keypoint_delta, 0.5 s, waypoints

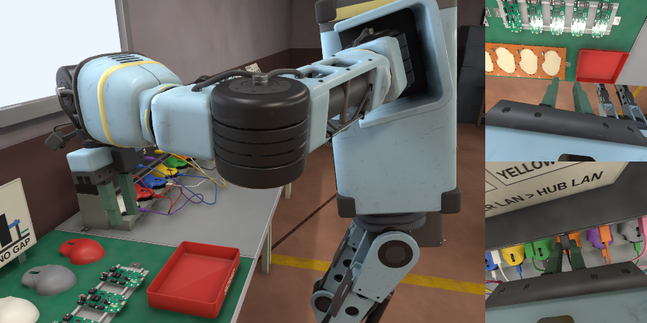R -233 376 1357, -40 91 10, 25 0 97, 16. L -203 279 514, 13 99 -6, 41 0 91, 28. Base. Camera 526, 0 35 94, 100 1 0

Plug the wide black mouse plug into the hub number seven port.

R502501500492498482501498518 L500500500499501501499501501 B500500500
